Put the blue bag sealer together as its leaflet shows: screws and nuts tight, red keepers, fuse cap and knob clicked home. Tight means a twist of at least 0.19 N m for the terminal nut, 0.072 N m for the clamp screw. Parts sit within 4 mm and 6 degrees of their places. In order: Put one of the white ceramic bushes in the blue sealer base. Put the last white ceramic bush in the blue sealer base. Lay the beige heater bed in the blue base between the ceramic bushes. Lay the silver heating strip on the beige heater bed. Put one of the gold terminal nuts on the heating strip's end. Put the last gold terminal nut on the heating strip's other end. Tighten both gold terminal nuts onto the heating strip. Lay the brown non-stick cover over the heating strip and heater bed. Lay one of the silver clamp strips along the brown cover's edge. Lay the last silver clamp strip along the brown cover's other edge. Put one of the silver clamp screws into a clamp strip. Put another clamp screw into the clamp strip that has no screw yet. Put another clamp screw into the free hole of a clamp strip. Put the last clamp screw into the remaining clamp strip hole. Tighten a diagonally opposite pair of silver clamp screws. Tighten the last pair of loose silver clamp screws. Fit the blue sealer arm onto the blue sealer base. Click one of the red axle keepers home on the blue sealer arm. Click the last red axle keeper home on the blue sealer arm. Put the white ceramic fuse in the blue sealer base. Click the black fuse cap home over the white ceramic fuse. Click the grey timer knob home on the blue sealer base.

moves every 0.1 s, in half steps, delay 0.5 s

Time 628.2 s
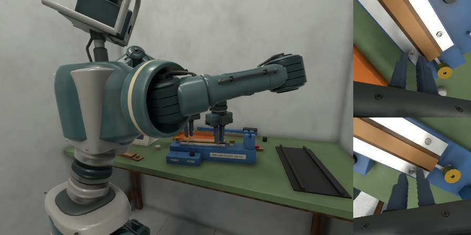C512 R542573438500600500592500540015e568501369 L511571462501600500408501460015e451474478

R500506500 L500506500500498500500
hold
hold
hold
hold
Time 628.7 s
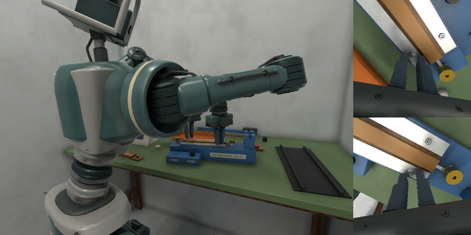C512 R542575437500600500592500540015e568501369 L512574462501600500408500460015e452475478

hold
R498500499
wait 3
R498500499500544500491 L504500502500544500491
R496500500500588500500 L506500501500588500500
R495500502500604500500 L506502501500606500500
R493500501500606500500e499492502 L507502499500606500500
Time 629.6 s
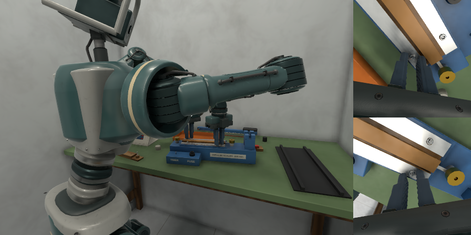C512 R542575437500600500592500540015e568502369 L512574462501600500409500459015e453475478

R495500502500606500500 L506502497500606500500
R495500504500606500497 L506502497498606499497
R495500504500606500500 L506502497498606499500
R498500504500600500500e498492504 L506502494498600499500
R499500502500564500500 L505502496499562497500
